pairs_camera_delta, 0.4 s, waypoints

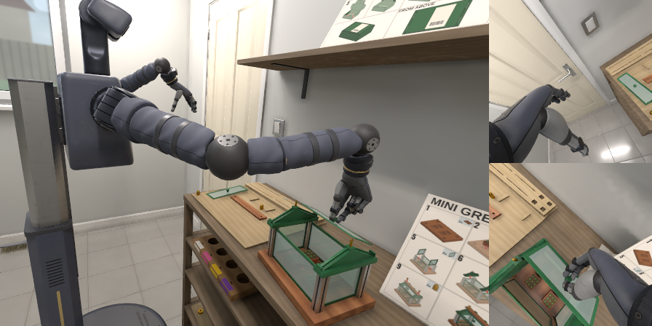R 243 142 665, -45 89 7, 66 28 70, 5, tips 15 36 124, 24 55 125, 6 58 125, -10 43 56, -22 42 50. L -304 -267 1243, -8 96 26, -79 10 -60, 96, tips 15 12 123, 21 -106 124, 4 -106 125, -13 -107 122, -28 -104 102. Base. Camera 484, 8 -96 -26

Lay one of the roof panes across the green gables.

R: position x=-2 y=+7 z=+3 rotation rx=+1.4 ry=-0.7 rz=+1.1 grip=-5 thumb thumb_x=+2 thumb_y=+12 thumb_z=-4 index index_x=-2 index_y=-6 index_z=-3 middle middle_x=+0 middle_y=-5 middle_z=-2 ring ring_x=+0 ring_y=+0 ring_z=+0 little little_x=+1 little_y=+0 little_z=+0 | L: position x=+0 y=+0 z=+0 | base forward=+0 left=+0 turn_left=+0.0
